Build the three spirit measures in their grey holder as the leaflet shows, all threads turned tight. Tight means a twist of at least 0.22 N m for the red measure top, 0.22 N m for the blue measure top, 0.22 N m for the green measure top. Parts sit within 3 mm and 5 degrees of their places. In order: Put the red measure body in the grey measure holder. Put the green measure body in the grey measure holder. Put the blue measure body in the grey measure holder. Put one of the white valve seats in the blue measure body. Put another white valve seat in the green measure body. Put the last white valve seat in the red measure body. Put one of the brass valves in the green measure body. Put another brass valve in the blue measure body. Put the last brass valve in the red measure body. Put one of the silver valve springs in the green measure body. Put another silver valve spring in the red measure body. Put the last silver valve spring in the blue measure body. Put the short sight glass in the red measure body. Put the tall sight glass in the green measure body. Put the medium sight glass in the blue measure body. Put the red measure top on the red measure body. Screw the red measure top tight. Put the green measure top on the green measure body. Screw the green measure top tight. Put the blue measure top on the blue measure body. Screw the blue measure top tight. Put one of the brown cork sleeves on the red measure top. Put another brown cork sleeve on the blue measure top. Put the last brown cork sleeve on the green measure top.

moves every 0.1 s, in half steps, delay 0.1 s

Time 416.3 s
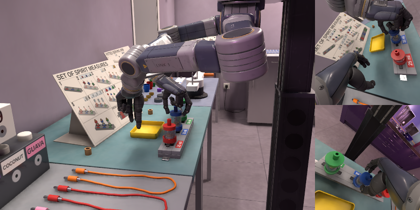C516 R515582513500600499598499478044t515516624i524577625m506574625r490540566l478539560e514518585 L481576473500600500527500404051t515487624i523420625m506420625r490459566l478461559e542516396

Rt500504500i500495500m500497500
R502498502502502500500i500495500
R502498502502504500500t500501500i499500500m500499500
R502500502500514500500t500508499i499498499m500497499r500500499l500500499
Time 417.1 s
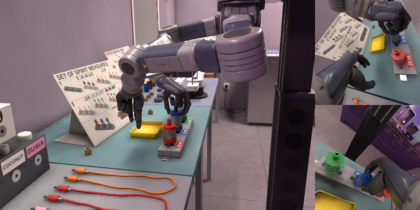C516 R515582513500600500591500458037t515521624i523572625m506573625r490540563l479539557e517519593 L481576473500600500527500404051t515487624i523420625m506420625r490459566l478461559e542516396

R502498500500566500500m499490497l501500498
R502498500500566502500r500500497l500500498
R502500502500566502500r500500497l500500498e525494553
R502500502500566500500
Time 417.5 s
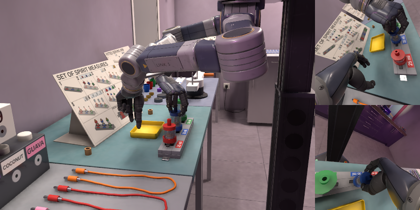C516 R515582513500600500559500419036t515520624i523571626m506572625r490540560l479539555e522519605 L481576473500600500527500404051t515487624i523420625m506420625r490459566l478461559e542516396

R500498502500566500500t501515497i500493498m500492498r500501497l500501498
R500500504500566500500l500501498e516470535
R502500504500566502500t501514497
R504500504500566502500t501515497r499501499l500501499e509474520
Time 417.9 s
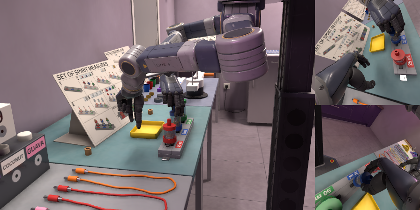C516 R515582513500600500518500402036t515520624i524571625m506572625r491541557l479540553e525516612 L481576473500600500527500404051t515487624i523420625m506420625r490459566l478461559e542516396

R504500504500564500500t501516497l500501499e513510513
R504500502502566500500i499493499m500491498r499501499e512538507
R502500502502568500500m500491497r500502499l500501499
R500500502500566500500
